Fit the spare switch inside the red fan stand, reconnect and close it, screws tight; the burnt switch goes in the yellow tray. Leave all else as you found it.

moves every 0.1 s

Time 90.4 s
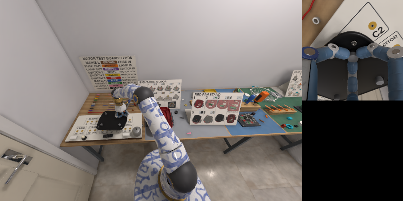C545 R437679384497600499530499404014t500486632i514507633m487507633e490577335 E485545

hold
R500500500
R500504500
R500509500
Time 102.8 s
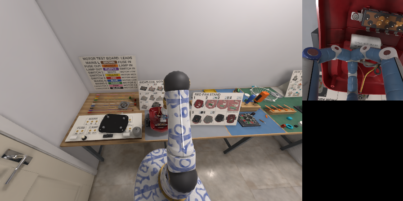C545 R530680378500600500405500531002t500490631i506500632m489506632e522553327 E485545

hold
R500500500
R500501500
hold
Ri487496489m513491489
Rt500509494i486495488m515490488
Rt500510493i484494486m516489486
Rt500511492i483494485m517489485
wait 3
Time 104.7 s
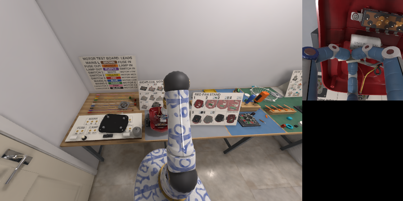C545 R530680378500600500405500531012t500485631i510503632m486509632e522553327 E485545

Rt500495501m495503500
Rt500497501i505505501m498501500
Rm501499501
Rm502499500
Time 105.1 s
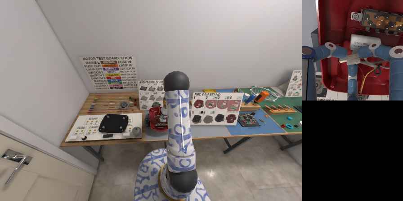C545 R530680378500600500405500531022t500481632i516509632m483510633e522553327 E485545

Ri500501500
hold
hold
hold
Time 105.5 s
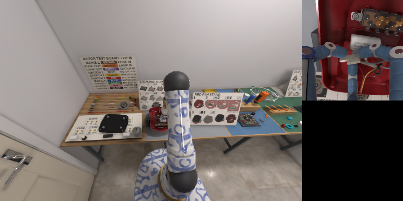C545 R530680378500600500405500531022t500481632i516509632m484510633e522553327 E485545

R500497500
R500493500
R500486499
R500479499
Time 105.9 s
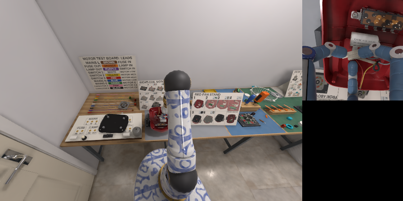C545 R530676378500600500405500531022t500481632i516509632m484510633e522552325 E485545

R500469499
R500461500
R501453500
R501448499
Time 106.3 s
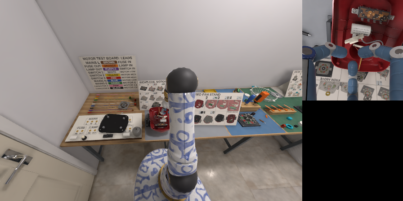C545 R530658378500600500405500531022t500481632i516510632m484510633e522544316 E485545

R500445499
R500445500
R500448500
R500452500
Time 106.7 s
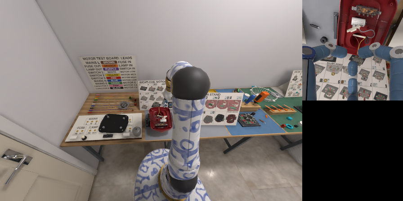C545 R530638378500600500405500531022t500481632i516510632m484510633e524538304 E485545

R500464500
R501477500
R501489500
hold
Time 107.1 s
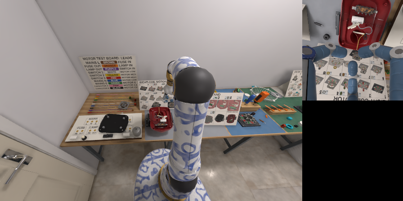C545 R530626378500600500405500531022t500481632i516510632m484510633e524536300 E485545

hold
hold
B500499500
B500495500
B501488500
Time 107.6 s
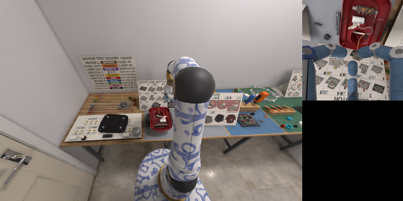C545 R530626378500600500405500531022t500481632i516510632m484510633e524536301 E485545

R501500501 B502482500
B502476500
B503470500
B503464500
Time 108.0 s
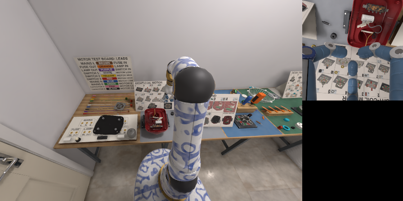C545 R530626378500600500405500531022t500481632i516510632m484510633e523536300 E485545

B504459500
B504454500
B504450500
B505446500
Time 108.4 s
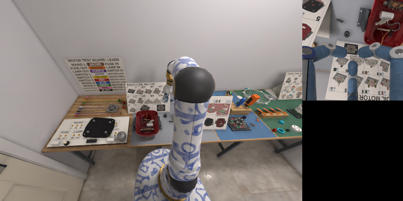C545 R530626378500600500405500531022t500481632i516510632m484510633e522536300 E485545

B505443501
B505441501
B506439500
B506438500
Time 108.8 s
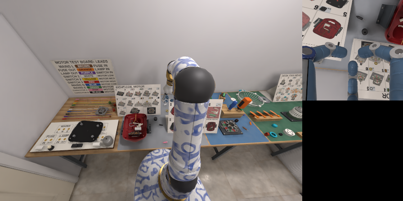C545 R530626378500600500405500531022t500481632i516510632m484510633e521536300 E485545

B505437500
B505436500
B506437500
B506439500
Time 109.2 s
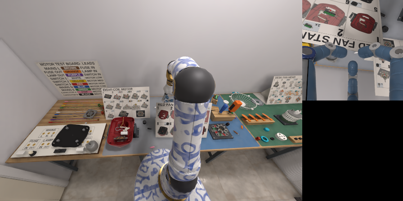C545 R530626378500600500405500531022t500481632i516510632m484510633e524536301 E485545

B505441500
B505443500
B505447500
B504451500
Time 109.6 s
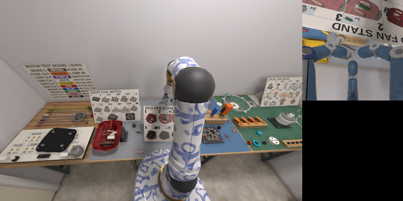C545 R530626378500600500405500531022t500481632i516510632m484510633e522536300 E485545

B504455500
B504460500
B503465500
B502471500
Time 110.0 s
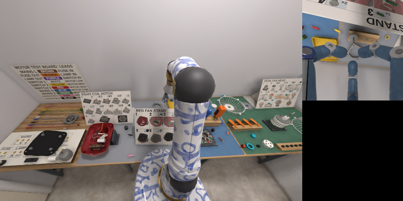C545 R530626378500600500405500531022t500481632i516510632m484510633e523536300 E485545

B502476500
B502482500
B501489501
B500495500
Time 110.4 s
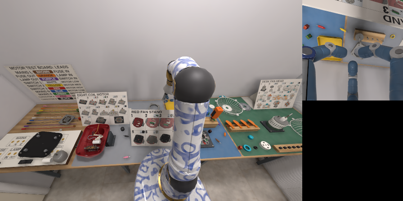C545 R530626378500600500405500531022t500481632i516510632m484510633e524536301 E485545

hold
hold
R500500500
hold
hold
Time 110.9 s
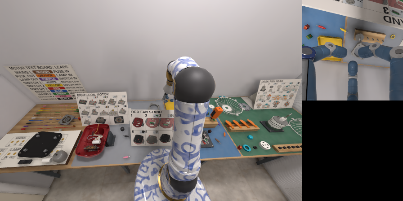C545 R530626378500600500405500531022t500481632i516510632m484510633e524536301 E485545

hold
Rt500498502i502501502m498501502
Rt500486510i512507510m488507510
Rt500466516i532518517m468518517
Rt500448513i544525513m456525513
Rt500453505i542524505m458524505
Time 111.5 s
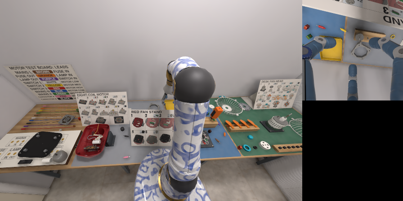C545 R530626378500600500405500531084t500450649i543525649m457525649e524536301 E485545

Rt500469498i528516497m472516497
Rt500486497i514508497m486508497
hold
hold
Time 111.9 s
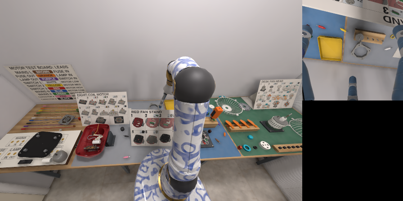C545 R530626378500600500405500531142t500418647i571541647m429541647e524536301 E485545

R507500500500499500500t500510500i495497500m505497500
R517500499500497500500t500514500i490494500m510494500
R531500499500495500500i490494500m510494500
R543500498500493500500t500508499i491495499m509495499
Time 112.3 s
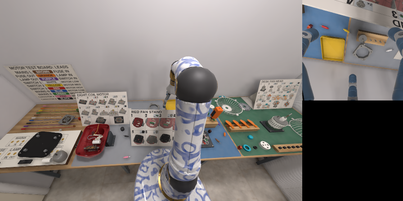C545 R537626378500600500404500527126t500431647i562536647m438536647e526536301 E485545

R550501498500491500500t500505500i491495500m509495500
R553501498500491500500t500505500i490495500m509495500
R553501498500491499500t500505500i490494500m510494500
R554501498501491499500t500506500i490494500m509494500
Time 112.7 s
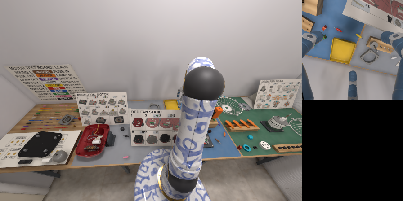C545 R559627377499600499401500513105t500437647i551530647m448530647e533537304 E485545

R554501497501491499500t500507500i490494500m510494500
R554501497500491499500t500507500i490494500m510494500
R553501498500491499500t500508500i496498500m509495500
R553503498500491500500t500508500i496498500m504498500
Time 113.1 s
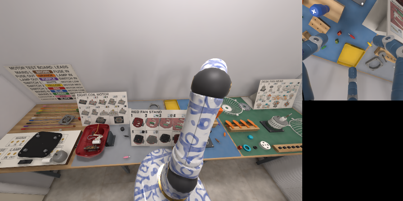C545 R583627376500600500400500499083t500446647i541523647m460523647e541541309 E485545

R553506498500491500500t500508500i497498500m503498500
R554508498501491499500t500504500
R553509498501491499500t500505500
R552509498500491499500t500501500
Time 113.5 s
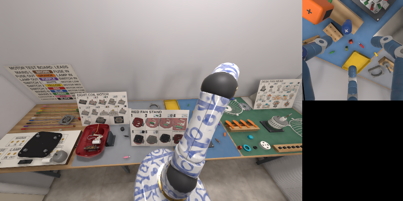C545 R606631375499600500401499486074t500453647i538522647m462522647e554548315 E485545

R551509498500491499500t500507499i491495498m509495498
R546509498501492499500t500502500i499500500m501500500
R534507499501494499500t500506499i493496499m506497499
R522504500t500500501i504502501m496502501
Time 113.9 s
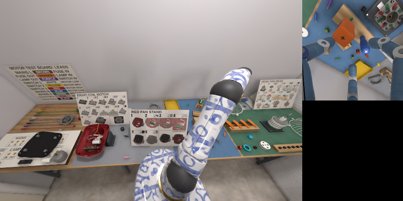C545 R624634374499600500403499475065t500457646i534520646m466519646e566558319 E485545

R510501500500499499500m497502500
Rt500498500
hold
hold
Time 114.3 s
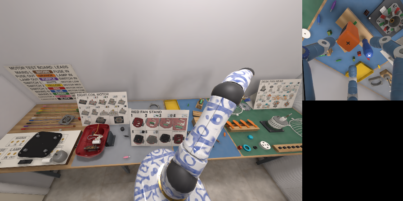C545 R628635374500600500404500473069t500457647i537521647m463521646e568559319 E485545

R501505502500499500500i499500500
R502513503t500505499i493496498m506496499
R503526505500499500500t500502500i498499499m501499500
R503539505501498500500t500505500i493496499m507496499
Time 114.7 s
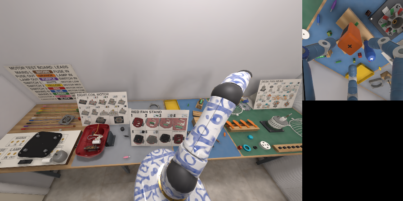C545 R629641375500600499404499472062t500460646i533519646m466520646e569562321 E485545

R502549503t500499501i502501501m499501501e504515511
R501552501e504516512
R500545501500500499500i504502501e505515509
R500534500m498501500
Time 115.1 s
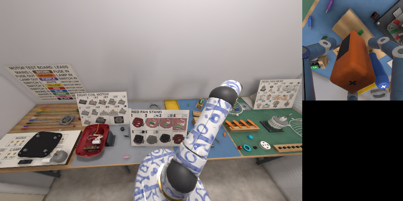C545 R629662376499600500405499470064t500459647i534520647m466520647e572569325 E485545

R501521499
R500511500
hold
hold
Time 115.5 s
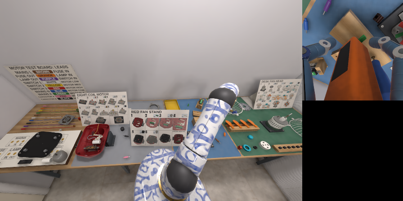C545 R629668376500600500405500470066t500459647i535520647m465521647e573571326 E485545

hold
Rt500503500i497499500m502498500
Rt500505500i495498500m504497500
Rt500505500
Rt500505500i495497500m505498500
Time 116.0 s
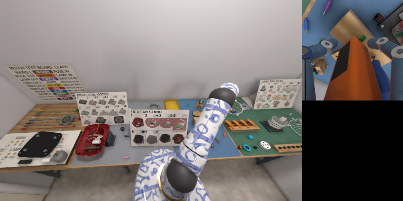C545 R629668376500600500405500470058t500463647i532519647m467518647e573571326 E485545

Rt500505500i495497500m505498500
Rt500505500i495497500m505498500
Rt500505500i495497500m504497500
Rt500505500i495497500m500499500
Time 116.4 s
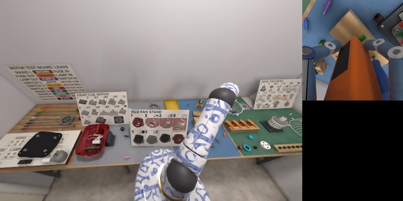C545 R629668376500600500405500470048t500469647i527516647m471517647e573571326 E485545

Rt500505500i500500499
Rt500505500
Rt500504499i494496498m507497498
Rt500510496i483490494m517491494
Rt500517492i474485488m525486488
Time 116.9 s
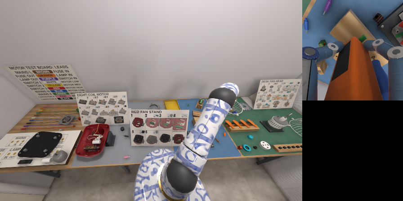C545 R629668376500600500405500470043t500473647i526515646m472516647e573571326 E485545

Rt500519491i473486487m527485487
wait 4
R501499500
hold
hold
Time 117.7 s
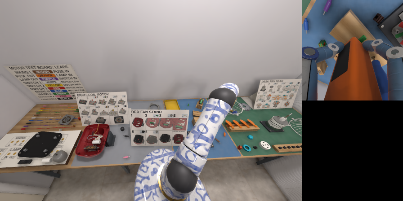C545 R629668376500600500405500470041t500474646i525514646m472516646e573571326 E485545

R500496500
R500491500
R500481500
R500470500i474488488
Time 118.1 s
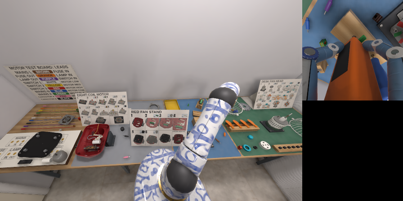C545 R629664376500600500405500470041t500474646i525514646m472516646e572570326 E485545

R500457499
R498448499
R495445498500501500500
R491445497500502500500
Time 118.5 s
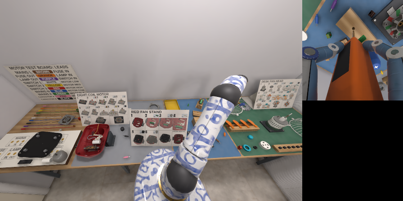C545 R628644375500600500404500471041t500475646i525514646m472516646e569562321 E485545

R485445496500503500500
R480446494500504501500
R477449493499505501500
R474454493499505501500
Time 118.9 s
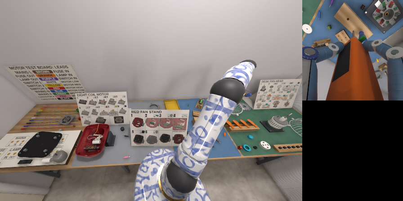C545 R621621373500600500403500477041t500475646i525514646m472516646e562553316 E485545

R466462491500505501500e473476486
R457470488500505501500e467473481
R452476486499505500500i473489487m526486488
R450479486499505500500
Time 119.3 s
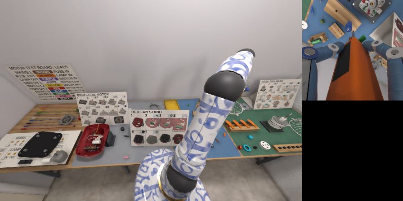C545 R604608369501600501401501484041t500475646i524515646m472516646e549542307 E485545

R449480486499504501500
R448481485499504501500
R447482485499505501500
R447484485499505501500
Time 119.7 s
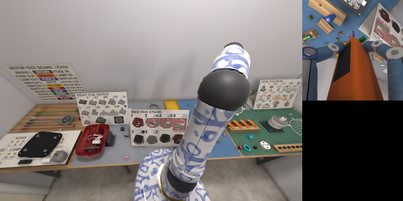C545 R582600363501600500400501491041t500475646i524515646m472516647e538534293 E485545

R447488486500505501500
R446493486500505501500
R445496485499504501500t500517493m527487488
R445498485499504501500
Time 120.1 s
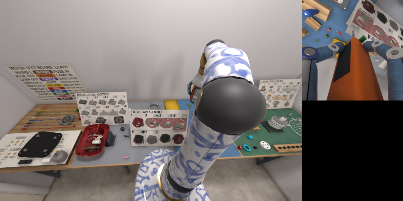C545 R559597357501600500400501498041t500475646i524515646m471516647e531530279 E485545

R445499486499505501500
R445500485499505501500
R445500485500505501500
R446501485500504501500
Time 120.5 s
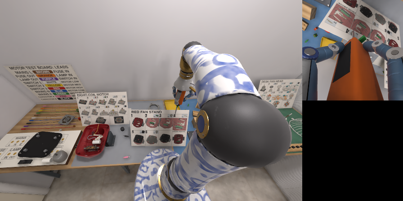C545 R538597351501600500400501504041t500475646i524515646m472516647e528530268 E485545

R446504486499504501500
R446508486499505501500
R447513486499505501500t500516493m528487487
R448516486500505501500
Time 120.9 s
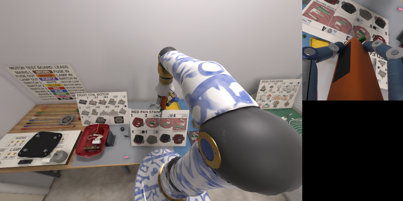C545 R513600344501600500401501512041t500475646i524515646m472516647e527530264 E485545

R448517486500505501500
R448517486500504501500
R448517487500504501500
R448518486499505501500
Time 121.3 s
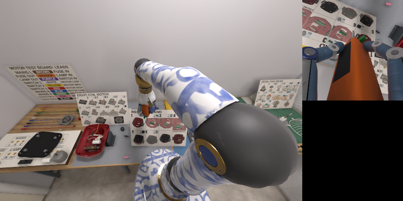C545 R490608338501600501402501519041t500475646i524515646m472516647e526530266 E485545

R448518486499505502500
R447517486500505502500
R448517487500504501500
R448517487500504501500
